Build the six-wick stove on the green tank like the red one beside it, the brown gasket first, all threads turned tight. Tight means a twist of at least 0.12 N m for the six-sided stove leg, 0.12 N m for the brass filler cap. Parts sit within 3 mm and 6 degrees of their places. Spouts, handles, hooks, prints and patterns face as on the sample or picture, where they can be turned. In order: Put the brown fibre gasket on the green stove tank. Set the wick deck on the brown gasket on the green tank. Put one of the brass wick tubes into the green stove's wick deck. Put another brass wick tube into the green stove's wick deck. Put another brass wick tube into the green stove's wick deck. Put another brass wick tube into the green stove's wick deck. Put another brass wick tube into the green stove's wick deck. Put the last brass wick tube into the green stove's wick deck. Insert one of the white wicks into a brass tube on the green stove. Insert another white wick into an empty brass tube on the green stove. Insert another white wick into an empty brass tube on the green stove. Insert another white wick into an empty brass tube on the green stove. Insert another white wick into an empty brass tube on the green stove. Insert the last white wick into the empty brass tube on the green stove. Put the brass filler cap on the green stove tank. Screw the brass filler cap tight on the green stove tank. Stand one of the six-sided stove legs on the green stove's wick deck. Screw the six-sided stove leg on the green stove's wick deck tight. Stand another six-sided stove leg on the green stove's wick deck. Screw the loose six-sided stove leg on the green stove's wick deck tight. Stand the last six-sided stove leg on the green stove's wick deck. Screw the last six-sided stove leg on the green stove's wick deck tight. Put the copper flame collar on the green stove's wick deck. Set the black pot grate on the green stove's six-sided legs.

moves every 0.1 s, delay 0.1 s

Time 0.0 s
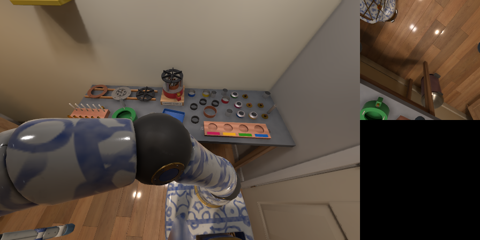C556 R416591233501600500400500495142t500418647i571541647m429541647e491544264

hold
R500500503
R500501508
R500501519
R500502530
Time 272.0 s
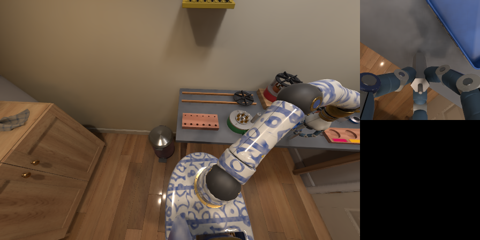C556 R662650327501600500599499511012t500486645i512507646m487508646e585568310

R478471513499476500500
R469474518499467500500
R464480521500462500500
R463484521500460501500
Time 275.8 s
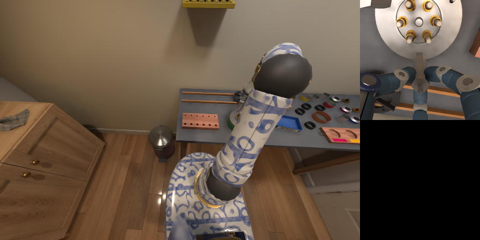C556 R592635368499600499406499535012t500486645i512507646m487508646e552544303

R501505500
R501504500
R500504500
hold
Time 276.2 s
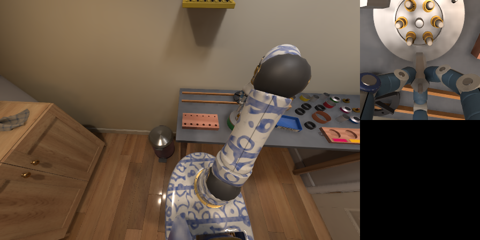C556 R592638368498600499406499535012t500486645i512507646m487508646e553545303

R500499500
hold
hold
hold
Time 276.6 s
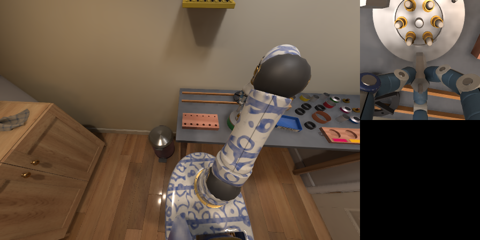C556 R592638368498600499406499535012t500486645i512507646m487508646e553545303

hold
Rm530483476
Rt500526483i467479470m533481471
R500500500500503500500t500528481i465478467m535480468
R500500500500509500500i464478466m536479467
R500500500500521500500
R500500499500533501500
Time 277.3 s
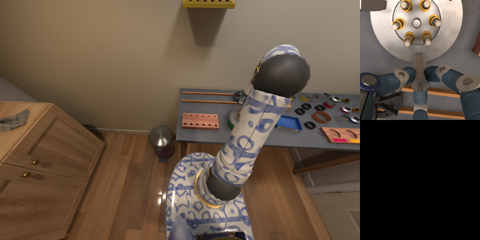C556 R592638368498600499410499543012t500486645i512507646m488508645e553545304

R500500499500545501500
R500500500500553500500
R500500500500557500500
R500500500500558501500
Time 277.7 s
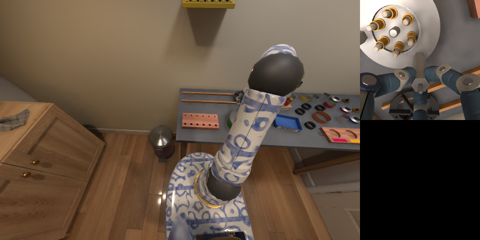C556 R592638368498600500457499590012t500486645i512507646m488508645e550545305

R500500500501558501500
R500500500500558500500
R500500500500558500500
R500500500500559500500e486502506
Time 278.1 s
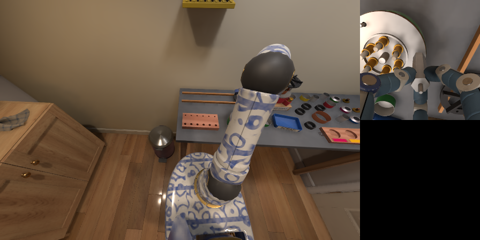C556 R592638368499600502539499592012t500486645i512507646m488508645e546545306

R500500499501558500500
R500500500500558500500
R500500500500558501500
R500500500500559501500
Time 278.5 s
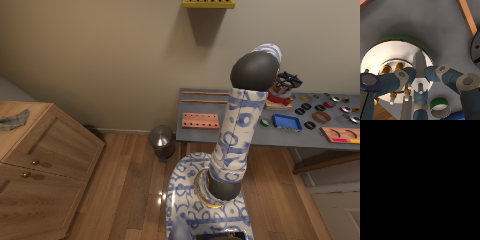C556 R592638368501600502595498531012t500486645i512507646m488508645e541546309

R500501500500559500500
R500501500500558500500e484508511
R500501500500558500500
R500501500500558500500
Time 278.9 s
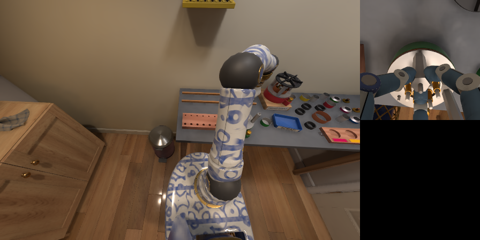C556 R592638368502600501586498449012t500486645i512506646m488508645e536548313

R500501500500558500500
R500501500500558500500
R500501499500558501500
R500501499500557501500e488515515
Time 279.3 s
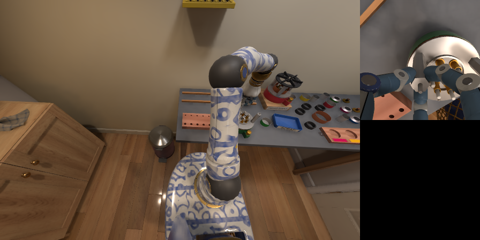C556 R592638368503600499519499402012t500486645i512506646m488508645e530553318

R500501500500550500500i463480466m534478468
R500501500500541500500
R500501499500527500500
R500501500500514500500
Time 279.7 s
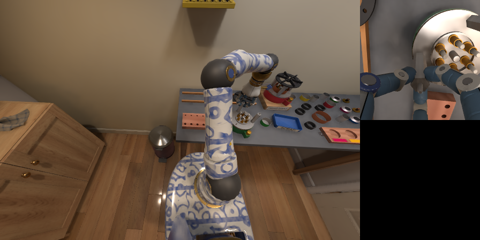C556 R592638368502600498453499412012t500486645i512507646m488508645e526558323

R500501500500506500500
hold
hold
Rt500523487i470484477m528483478
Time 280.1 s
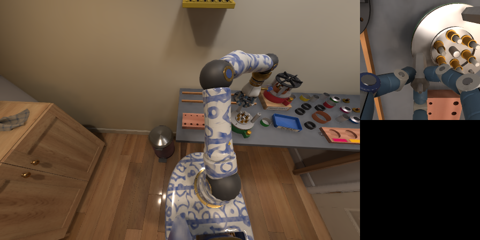C556 R592638368502600498446500416013t500485646i513507646m487508646e525559324

Rt500508496i488494494m511493494
Rt500499500i500500501m500500501
Rt500499500i501500500m499500500
Rt500499500i501501500m499501500
Rt500498499i501501499m499501499
Rt500494499i506503499m495503499
Rt500491500i508505499m492504500
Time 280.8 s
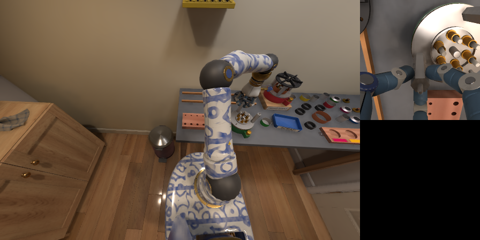C556 R592638368502600498446499416018t500483646i515508647m485509646e525559323

Rt500494501m493503501
Rt500497501i504503500m496502501
Ri501501501
R500500500500499500500
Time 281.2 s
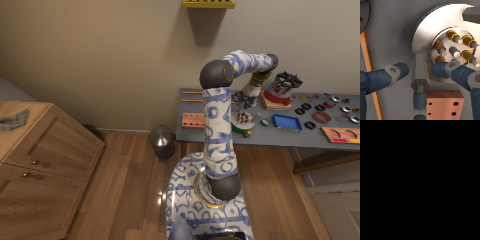C556 R592638368502600498446499416034t500476646i522513646m479512646e525559323

R500500500499498501500
R500500499499496501500
R500499500500491500500
R500499500501480500500
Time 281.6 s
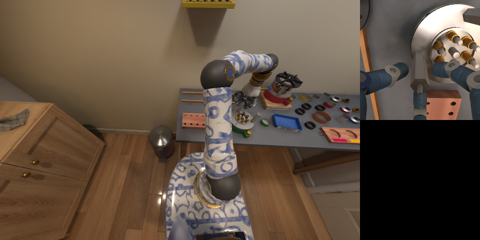C556 R592638368501600497450498413034t500476646i522513647m479512646e526559324

R500500500500467500500
R500500500500456501500
R500499500500448501500
R500499499500444501500
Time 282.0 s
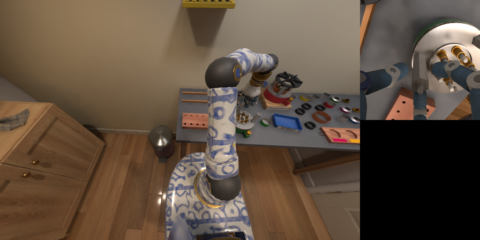C556 R592638368501600498500498400034t500476646i522513647m479513646e528556321

R500500500500443500500
R500500500500444500500
R500499500500444501500
R500499500500444501500e511494492
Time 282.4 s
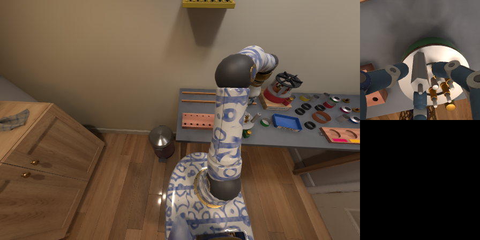C556 R592638368501600499573498432034t500476646i522513647m479513646e534551316

R501500500500444500500
R500500499499444500500
R500500499499443501500
R500499500500443501500
